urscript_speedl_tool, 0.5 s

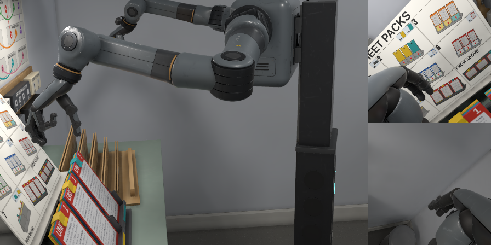R -286 332 2149, 0 100 0, -74 0 67, 96, tips 17 -13 122, 29 106 123, 6 107 125, -18 107 121. L -307 361 1165, 20 98 -7, 98 -19 7, 66, tips 17 -5 124, 27 -88 125, 6 -88 124, -13 -40 67. Base. Camera 689, -1 28 96, 100 4 0

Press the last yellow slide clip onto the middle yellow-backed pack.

speedl(in_tool([0.000, 0.000, 0.000, 0.00, 0.00, 0.00]), a=5) # right
rq_move(0) # right
set_thumb([0.000, 0.000, 0.000]) # right
set_index([0.000, 0.000, 0.000]) # right
set_middle([0.000, 0.000, 0.000]) # right
set_ring([0.000, 0.000, 0.000]) # right
speedl(in_tool([-0.001, 0.002, -0.002, 0.00, 0.00, 0.00]), a=5) # left
rq_move(78) # left
set_thumb([0.000, 0.000, 0.000]) # left
set_index([0.000, 0.000, 0.000]) # left
set_middle([0.000, 0.000, 0.000]) # left
set_ring([0.000, 0.000, 0.000]) # left
set_base([0.000, 0.000, 0.000])
